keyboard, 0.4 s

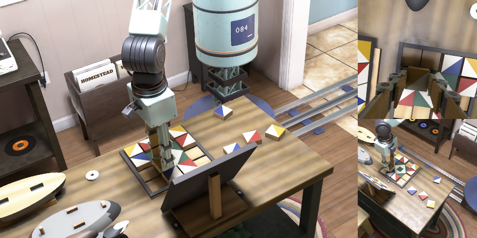R -127 859 942, 1 100 2, -51 -1 86, 47. Camera 944, -6 61 79, 100 9 0

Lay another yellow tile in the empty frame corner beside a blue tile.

> a18 f12 s31 e1 x6
